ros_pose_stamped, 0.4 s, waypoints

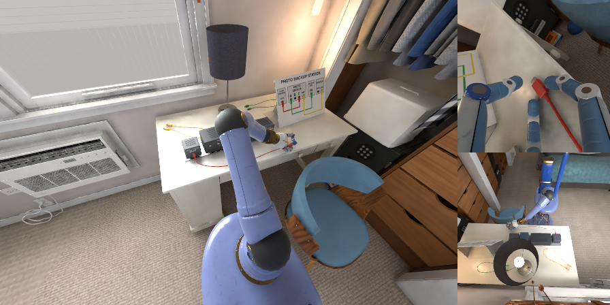R 492 -415 23, 7 -82 -56, -7 56 -83, 36, tips 0 -26 147, 23 13 146, -22 13 147. Base. Camera 14 125 656, 63 -22 -75, -33 -95 0
pose: {position: {x: 0.4922, y: -0.4145, z: 0.0229}, orientation: {x: -0.045, y: 0.883, z: -0.467, w: 0.015}}
gripper: {position: 0.0358}
thumb: {thumb_x: 0.0000, thumb_y: -0.0261, thumb_z: 0.1470}
index: {index_x: 0.0226, index_y: 0.0130, index_z: 0.1463}
middle: {middle_x: -0.0223, middle_y: 0.0126, middle_z: 0.1471}
base: {forward: 0.0000, left: 0.0000, turn_left: 0.000}

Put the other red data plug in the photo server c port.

pose: {position: {x: 0.4925, y: -0.4154, z: 0.0189}, orientation: {x: -0.046, y: 0.883, z: -0.468, w: 0.017}}
gripper: {position: 0.0320}
thumb: {thumb_x: 0.0000, thumb_y: -0.0230, thumb_z: 0.1465}
index: {index_x: 0.0200, index_y: 0.0121, index_z: 0.1464}
middle: {middle_x: -0.0196, middle_y: 0.0117, middle_z: 0.1462}
base: {forward: 0.0002, left: 0.0000, turn_left: 0.000}
